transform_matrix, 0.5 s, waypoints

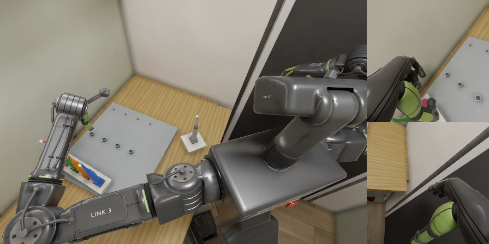R 285 -318 350, 0 0 -100, 96 29 0, 96, tips 15 -12 123, 21 106 124, 4 106 125, -13 107 122, -28 104 102. L 419 487 253, -1 0 -100, -90 -44 0, 30, tips 16 -16 107, 16 -78 108, 6 -44 74, -10 -40 66, -22 -39 60. Base. Camera -83 285 848, 54 -22 -81, -31 -95 5
right matrix: -0.290 0.957 0.005 0.285 0.957 0.290 -0.004 -0.318 -0.005 0.004 -1.000 0.350; gripper: 0.096; thumb: 0.015 -0.012 0.123; index: 0.021 0.106 0.124; middle: 0.004 0.106 0.125; ring: -0.013 0.107 0.122; little: -0.028 0.104 0.102
left matrix: 0.443 -0.896 -0.006 0.419 -0.896 -0.443 0.002 0.487 -0.004 0.005 -1.000 0.253; gripper: 0.030; thumb: 0.016 -0.016 0.107; index: 0.016 -0.078 0.108; middle: 0.006 -0.044 0.074; ring: -0.010 -0.040 0.066; little: -0.022 -0.039 0.060
base: 0.000 0.000 0.000

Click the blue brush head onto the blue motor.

done
